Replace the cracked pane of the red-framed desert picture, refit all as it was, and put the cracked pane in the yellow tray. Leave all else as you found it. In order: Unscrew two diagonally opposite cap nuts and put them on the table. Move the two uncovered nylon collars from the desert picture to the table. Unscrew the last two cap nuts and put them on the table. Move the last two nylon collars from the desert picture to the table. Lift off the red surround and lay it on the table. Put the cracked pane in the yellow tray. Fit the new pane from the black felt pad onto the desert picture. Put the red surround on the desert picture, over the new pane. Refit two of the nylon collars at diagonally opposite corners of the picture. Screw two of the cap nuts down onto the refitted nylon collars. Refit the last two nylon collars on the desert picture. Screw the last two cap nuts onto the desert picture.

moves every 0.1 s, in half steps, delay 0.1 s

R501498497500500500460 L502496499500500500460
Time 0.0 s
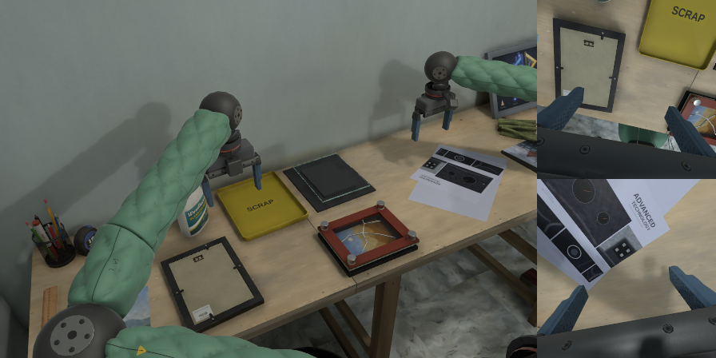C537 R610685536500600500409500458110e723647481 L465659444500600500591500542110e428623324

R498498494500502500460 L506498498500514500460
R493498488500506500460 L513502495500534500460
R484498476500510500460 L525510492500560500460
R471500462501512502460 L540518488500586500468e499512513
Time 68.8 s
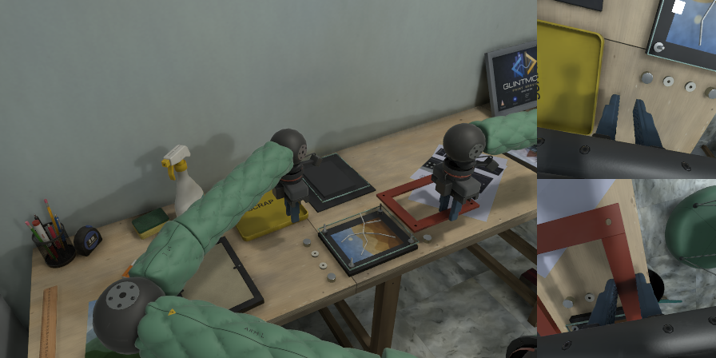C537 R600695455500600500538500408026e723648481 L498692459500600500538500408020e432641351

R570514528e575514461
R546520518e548514474
R530526509
R512538504
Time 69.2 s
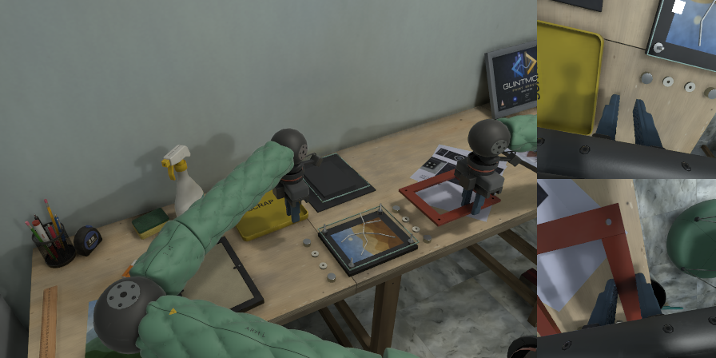C537 R616699462500600500538500408026e741650472 L498692459500600500538500408020e432641351

R504546500
R499544498
R499536498
R499520498
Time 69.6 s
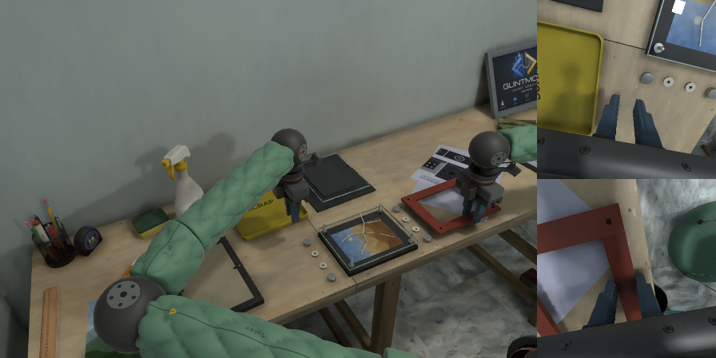C537 R618708462500600500538500408026e743654470 L498692459500600500538500408020e432641351

R499510498
R499502498
hold
hold
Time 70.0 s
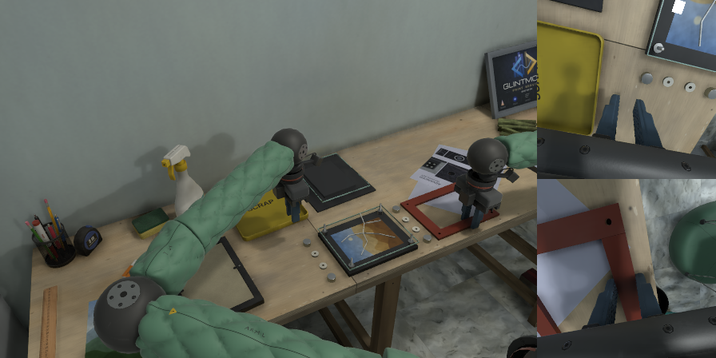C537 R617712462500600500538500408026e743656470 L498692459500600500538500408020e432641351

hold
hold
hold
R497496497
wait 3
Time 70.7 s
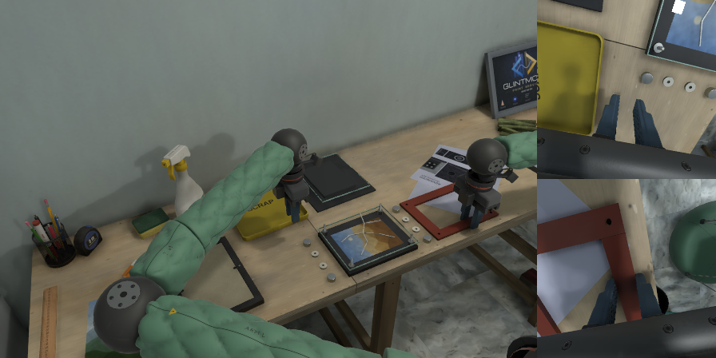C537 R617712462500600500538500408026e742656471 L498692459500600500538500408020e432641351

R501498497500500500513
hold
hold
hold
R499494498 L499494498
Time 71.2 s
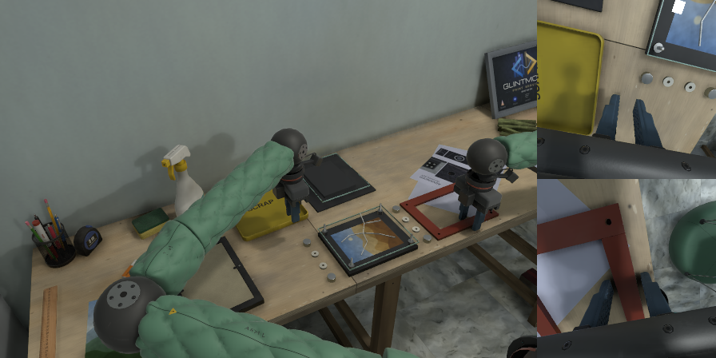C537 R617712462500600500538500408039e742656470 L498692459500600500538500408020e432641351

R499488498 L499488498
R499476498 L501476497
R499462498 L501462497
R501446497e495476504 L502446499
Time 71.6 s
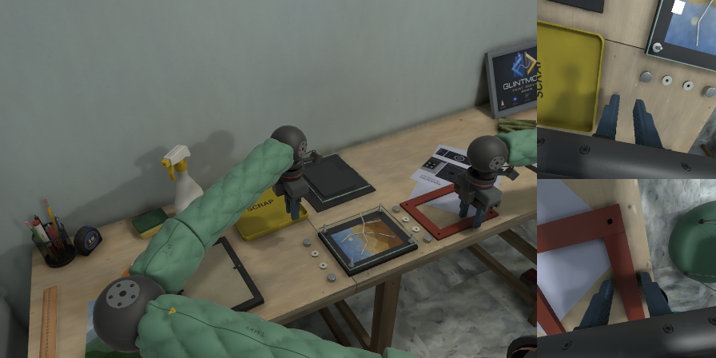C537 R617708462500600500538500408039e742655471 L498689459500600500538500408020e432640351

R501434497 L502432499
R494432496500500500481 L504434500501500497500
R482442488 L512448504502500495500e507482512
R460460475 L526474511505500487500
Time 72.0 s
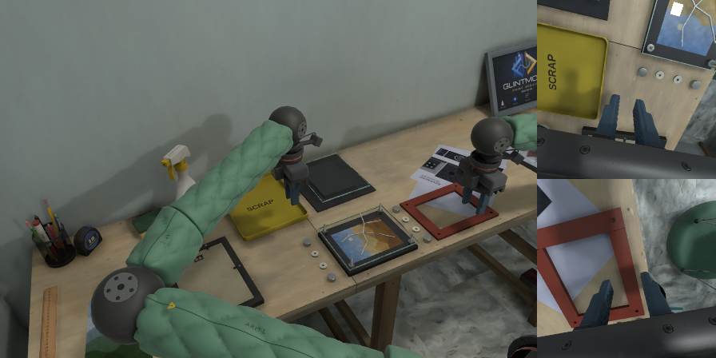C537 R616696462500600500538500408030e742649471 L499677459501600500539500408020e433636352

R431474459e418486547 L543494519509500479500
R408484445e387488557 L556514525511500474500
R394494437e366494559 L563528528514500471500
R388504433e356498555 L570538529515500468500
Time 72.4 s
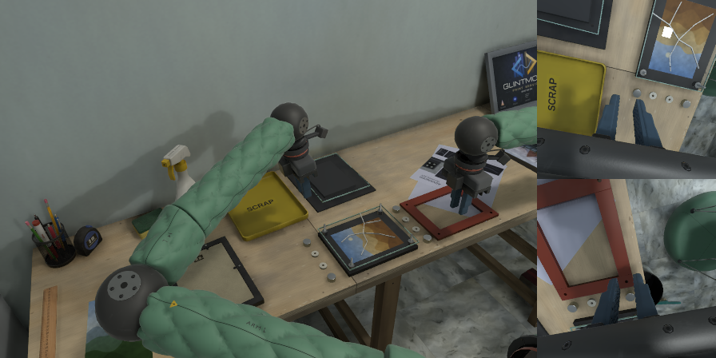C537 R601691453500600500538500408020e726646479 L509677464516599507538500408020e433637354

R385508430 L573542531514500466500
R388512432 L573546531512500467500
R390516433 L571548531513500469500
R395518433 L571548531513500469500e511568521
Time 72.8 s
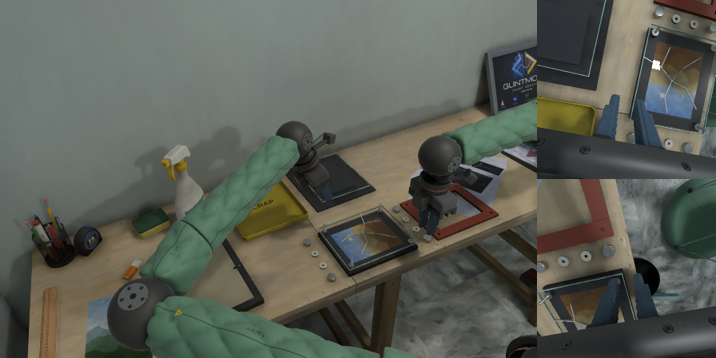C537 R577694439500600500538500408020e695645489 L524686471538591515538499408020e434648357

R404516440 L565544527514500471500e508562514
R422510452e398512503 L554536521512500476500
R452508468e435510499 L536526513508500484500
R476500484 L521508509505500491500
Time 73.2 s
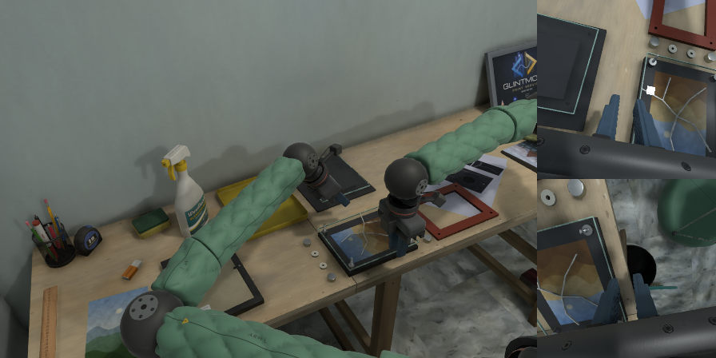C537 R558697428501600500538500408020e667647492 L535696476555581522538500408020e435660359

R493502492
L504498500
hold
hold
hold
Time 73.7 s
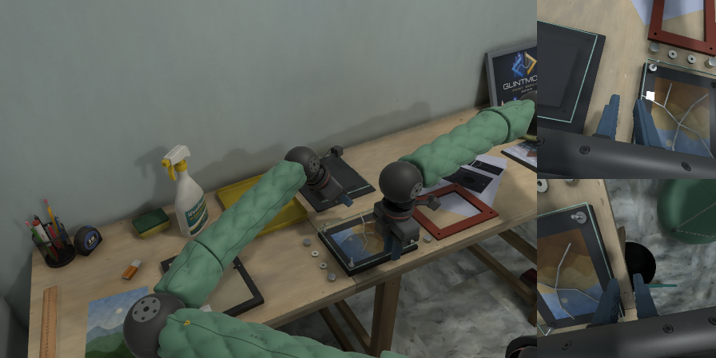C537 R556698426500600500538500408020e662647492 L537697477557579524538500408020e436662360

hold
R504498500
hold
hold
hold
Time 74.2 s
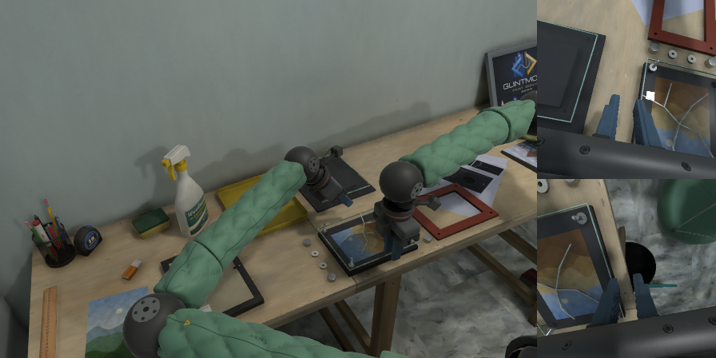C537 R556698426500600500538500408020e663647492 L537697477557579523538500408020e436662360

R503510501 L505510496
R503524503 L507524495
R503532503 L505532496
R503532501 L504532498
R502524499 L502524499
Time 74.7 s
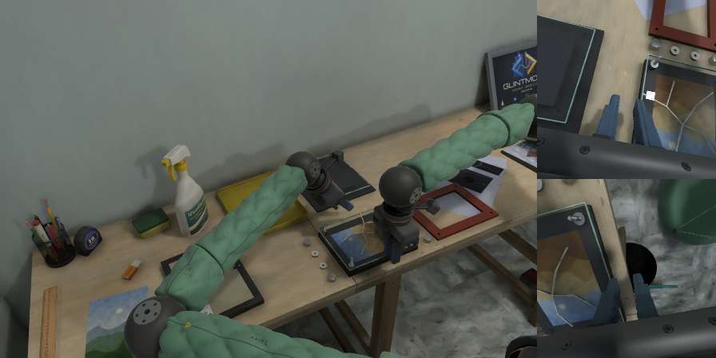C537 R556702427500600500538500408020e663649492 L537701476557579523538500408020e436664359

R502514499 L504512498
R502504504 L504504494
R499498507 L506500489
R497496510 L506498489
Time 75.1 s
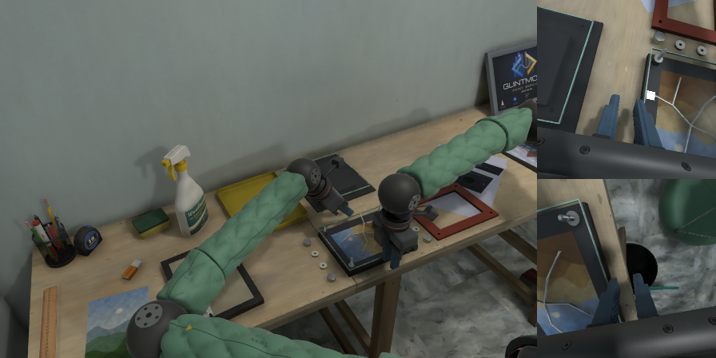C537 R556706427500600500538500408020e663652492 L538705476557579524538500408020e436667359

R497496510 L506496489
R498494512 L506494489499500498500
R497492510 L507492491
R497484508 L507486491
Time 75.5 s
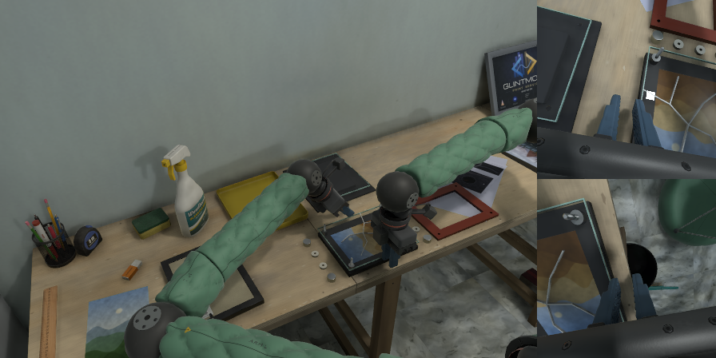C537 R556706428501600499539499408018e664652492 L538705475556579525539501408018e435667358

R499476507 L509480490
R499470509 L507472491
R499468509 L507470491
R497468508 L507470491
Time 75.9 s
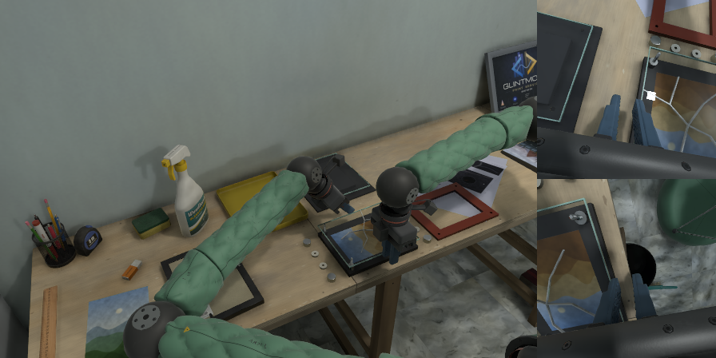C537 R556702428501600499539498408018e663650492 L538701475556579525539501408018e435665358

R497474508 L507476491
R499484507 L507484491
R499492509
hold
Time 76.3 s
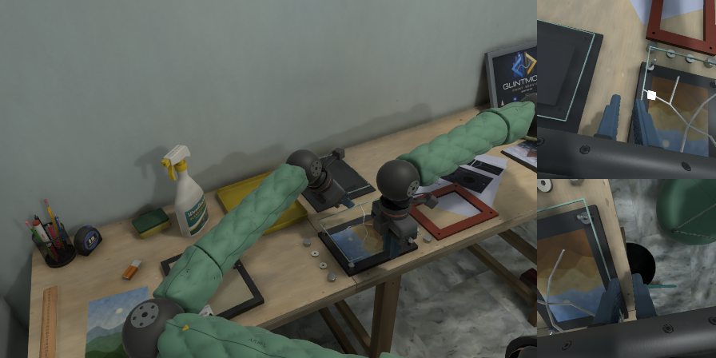C537 R556699428501600499539498408018e663648492 L538697475556579525539501408018e435664358

hold
R499492507 L509494490
R497490508 L507492491e502500506
R495488513503496503500 L499492492497498499500e501496502
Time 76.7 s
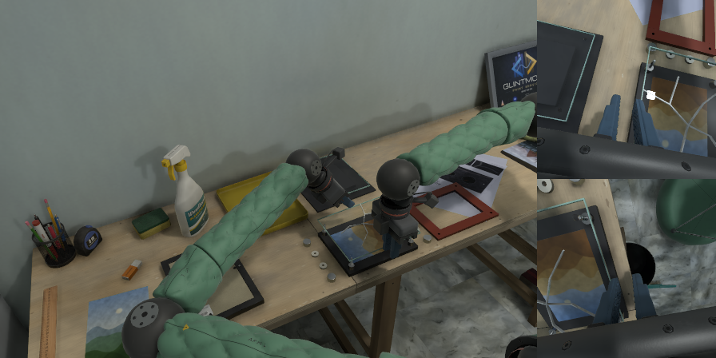C537 R556698428501600498539498408018e663648492 L538696475556579525539501408018e435664358

R493490520503492503500 L488494496497494499500
R486492529503484503500e504494500 L470492501497486499500
R478492541503476503500e500498500 L450492505497478497500
R467490557503466503500e496504500 L428492510497468497500
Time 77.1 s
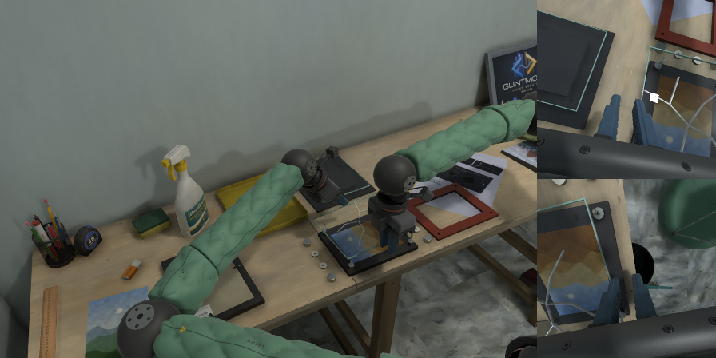C537 R554697432501600498547498412018e663647492 L532696477554579530547502412018e434662356

R461492568503460503500e493504499 L412494512497460499500
R454494582503452503500e491506499 L400496515497452499500e484496455
R446490594504448505500e482504499 L391492514497448497500
R440488596504446505500e476502499 L395488513497448497500
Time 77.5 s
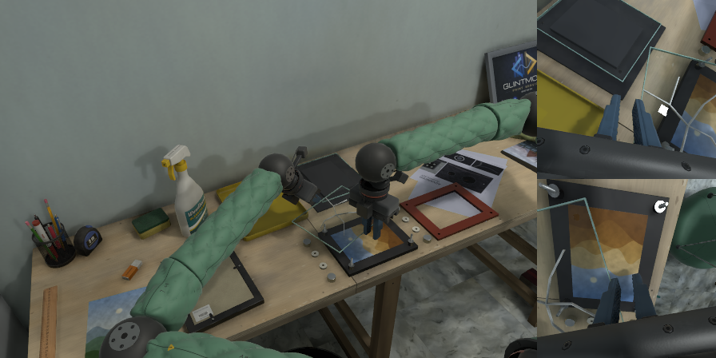C537 R546696445502600498572497430017e662647492 L511695482542578546572502431018e430660346

R438494597504444505500e469506498 L398496509497448497500
R433492599504446505500 L404494507499448498500
R427492601502446506500 L405496505499446498500
R422494599502446506500 L414494505498448496500e498490490
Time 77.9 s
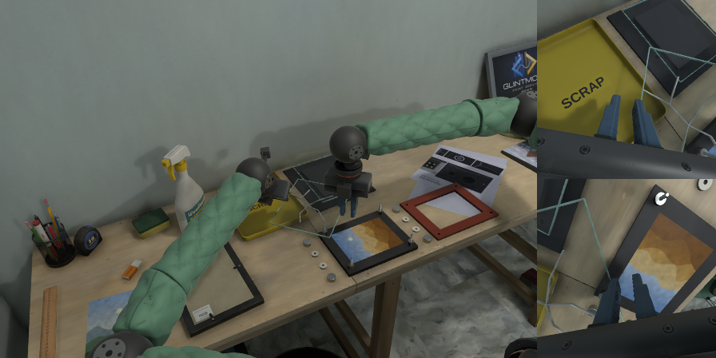C537 R532696467502600498595497468018e654647491 L485694485518578559595502469018e427657335

R418496601503444507500 L418494506498446496500
R412496601503444507500 L422494504499446498500
R408498598502444506500e413504482 L426500504499448498500
R409498589502448506500e408502477 L436502507500452496500e505506517
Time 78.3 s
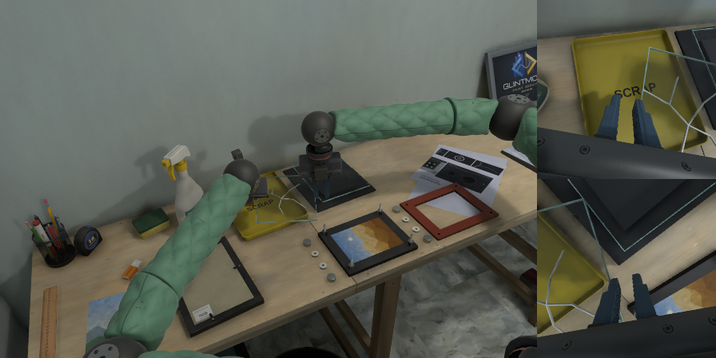C537 R518696485502600499600498502018e645647490 L467694486497579562600502503018e427655333

R412500581503452507500e406508476 L447502507501454497500e505504524
R425502565501462508500e412510476 L461500505501462497500e507500527
R440504548500470506500 L474504504501472497500e507510527
R454504530502478506500 L487504505501482497500
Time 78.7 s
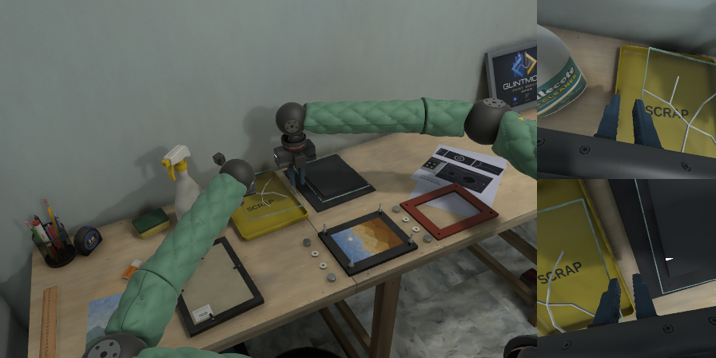C537 R502697502502600499595498533018e629646486 L454696487478579558594501534019e427654335

R469510515502486506500 L497510503501490497500
R482516503 L506516504501496497500
R490522496 L510524504
R493520494500498504500 L512520504
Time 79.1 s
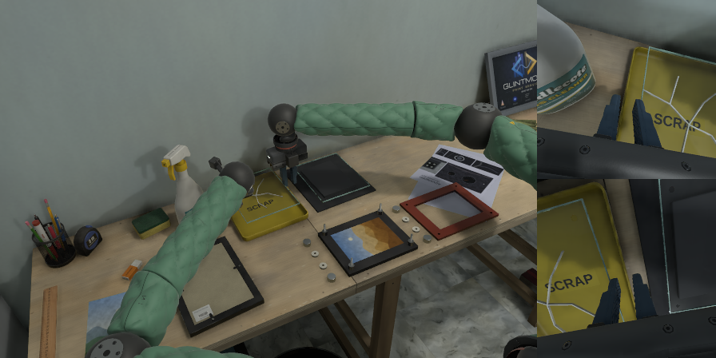C537 R498702506502600500592498540018e622649483 L451701487473579556591501542019e428657336

R493512492 L512512504
R494504492
hold
L514494503
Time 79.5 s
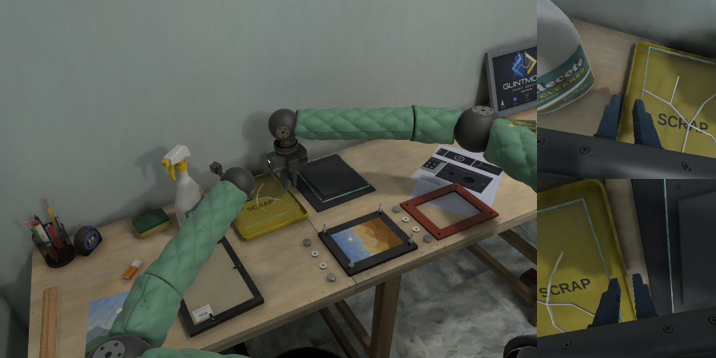C537 R498704506501600500591499541018e622650483 L451703487473579556591501542019e428658336

R493494492
L512496504
R493500492 L512500504
R492504490 L512504504
R492508490 L515506505
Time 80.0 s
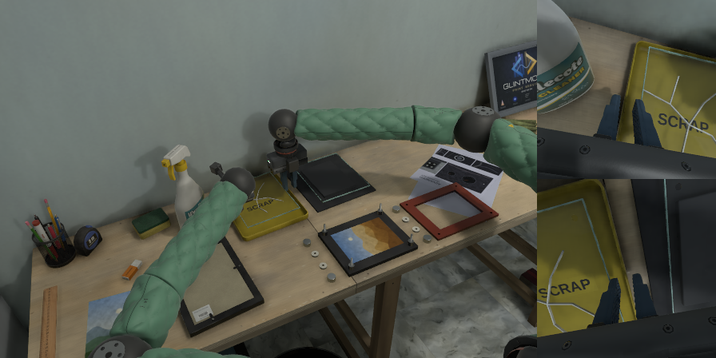C537 R498705506502600500591498541018e622651483 L451704487473579556591501542018e428658336

R492506490 L515506505
R492506490 L515506505
R492506490 L515506505
R492506490 L515506505
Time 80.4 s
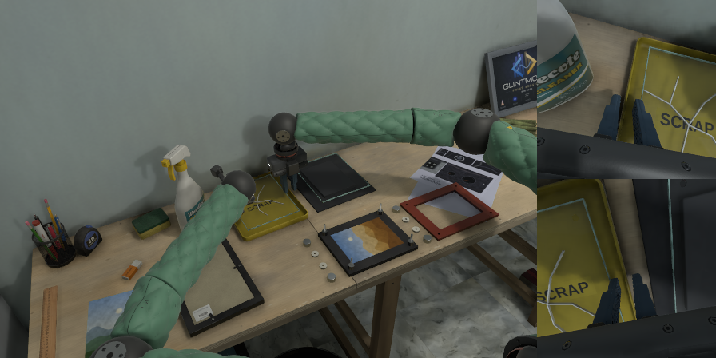C537 R498707506502600500591498541018e622652483 L451706487473579556591502542018e428659336

R493506492 L515506505
R493506492 L514506503
R492508490 L514508503
R494508490 L514508503
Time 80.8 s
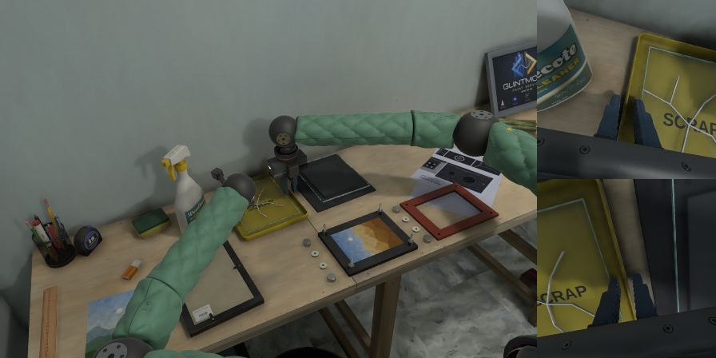C537 R498710506502600500591498541018e622653483 L451709487473579556591502542018e428660336

R494504490 L515504505
R493500492 Le503504514
R493498492
hold
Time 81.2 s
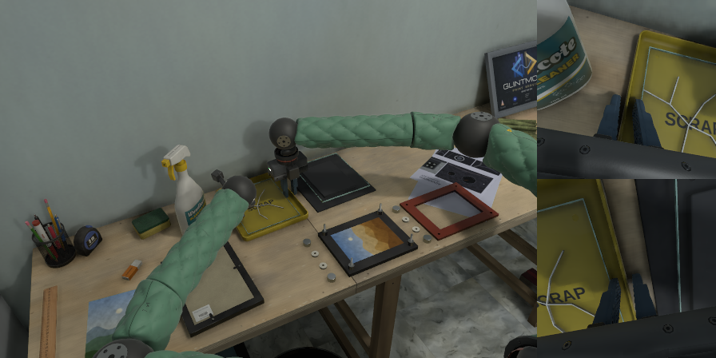C537 R498711506501600501591499541018e622654483 L451709487473578556591501542018e428660336

hold
R495498493 L512500504
R498498494e485502495 L510500503
R503498497e492504497 L504500500
R508498499 L499500498
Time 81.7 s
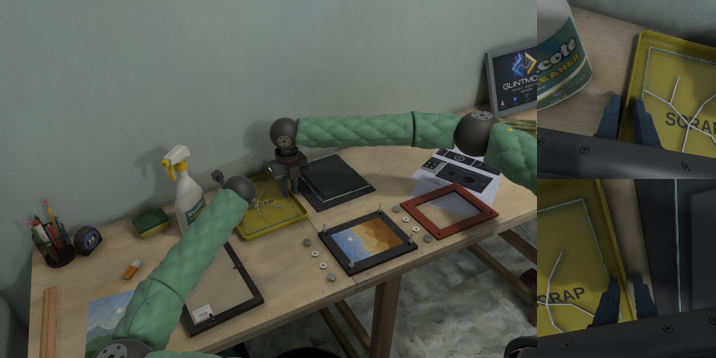C537 R498711506501600500591499541019e622654483 L451710487473578556591501542019e428660336

R508492499499502503500 L499494498
R506482500 L499484498
R502462499 L499462498
R501440497 L501440497500500500540
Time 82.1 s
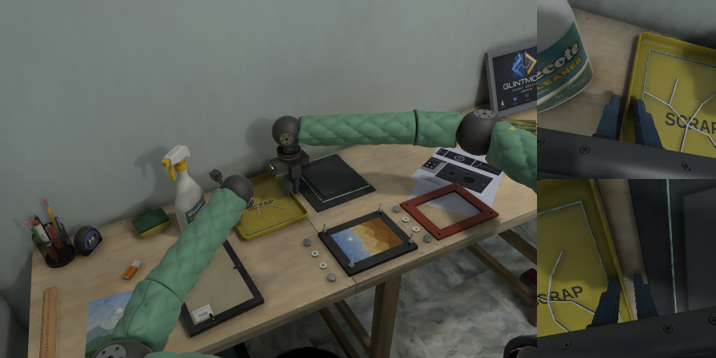C537 R499709507500600500592500540020e624653484 L450708487475579556591500541020e427660335

R509436501 L509436501497506499500e502476516
R522446506 L523446508495516498500
R544462519e520486507 L545460520486532497500e504490520
R567470531e543486515 L571474531476552495500e516490565
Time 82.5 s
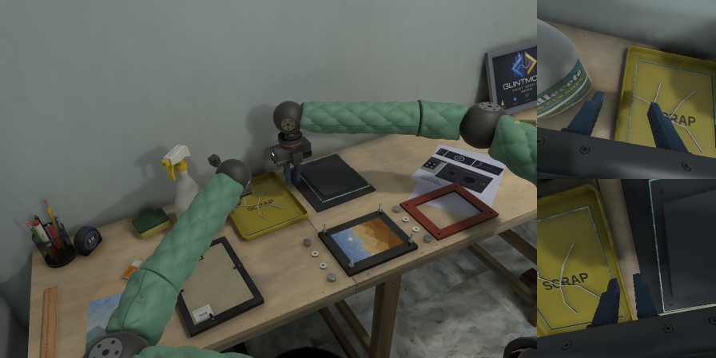C537 R501698507500600500592500540020e626649485 L453697488480581556594500533060e427655336

R587480538 L592484540471568497500e525488587
R602490543 L604490544468578500500
R605494545500502500500 L609496544467582505500
R608500547 L611504545467586509500
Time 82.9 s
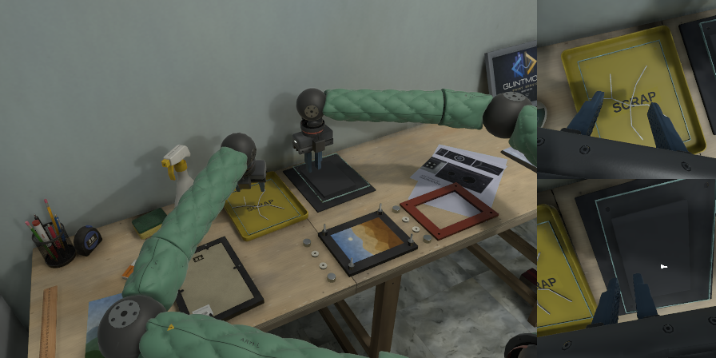C537 R520695516500600500592500540020e642645489 L472694497506591540599501484060e432651350

R607504545 L610506546469586513500e568492639
R604508544 L604508544471584518500
R602508543499502498500e571512505 L601508541475582523500e555496588
R595508541e562508503 L593510537480574525500e587484622
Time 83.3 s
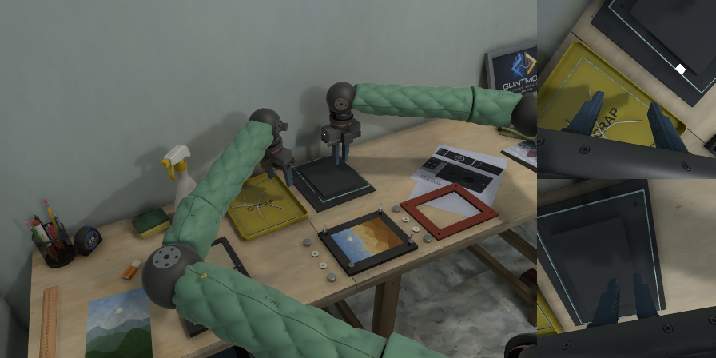C537 R544697527500600500592500539020e666648492 L497697507511599510565501424060e448648382

R570508529 L567510531483556522500
R547508520 L548506523492538516500
R523510508 L521510509497520508500
R507508501500500500500 L507510501
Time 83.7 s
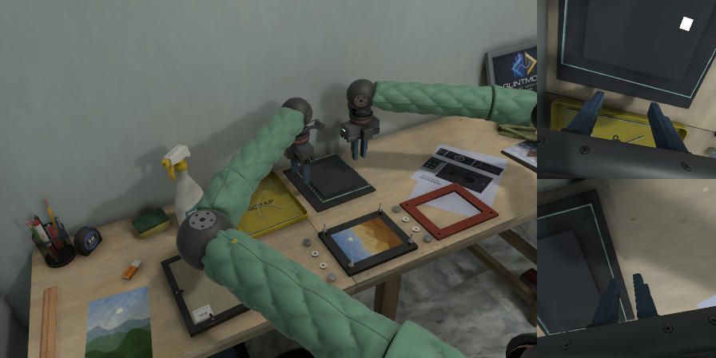C537 R555699532500600500592500539020e674648492 L507699512501600500540500408060e457645394

R501506497 L499506498
hold
hold
hold
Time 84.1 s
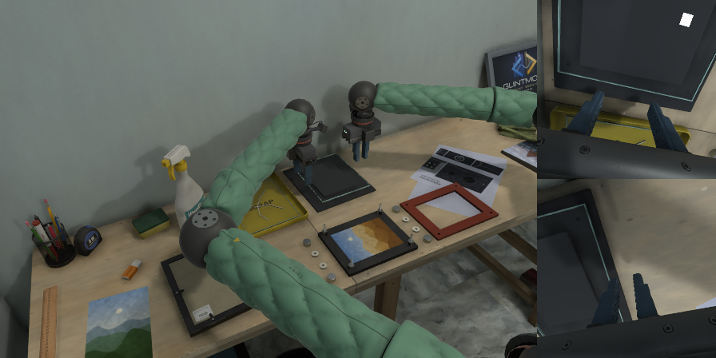C537 R556701532500600500592500539020e676649492 L508701513500600500538500408060e458646396

R499496498
hold
L498498496
R497496497 L496498495
hold
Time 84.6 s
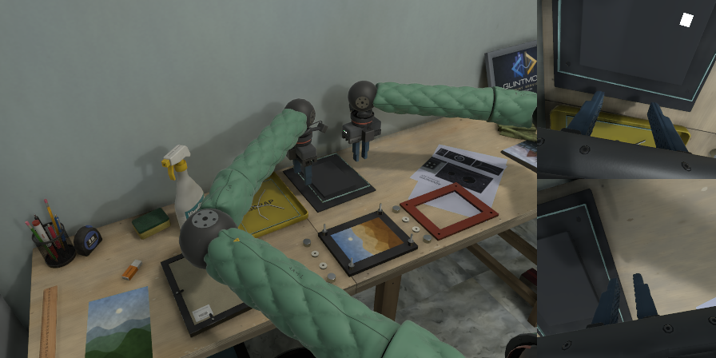C537 R555701532500600500592500539020e676649492 L508701512500600500539500408060e458646395

hold
hold
R498510496 L504510498
R497524497 L504524500501500502500
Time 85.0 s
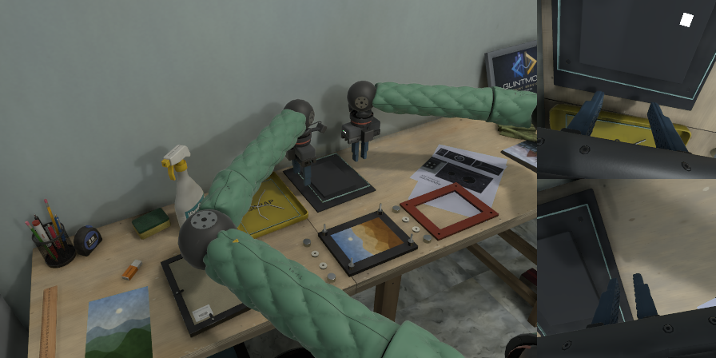C537 R555701532500600500592500539020e675649492 L507701512501600500539500408060e458646395

R495534498 L503532501
R497530499 L500530500
R499522498 L501522497
R501512497 L503512497
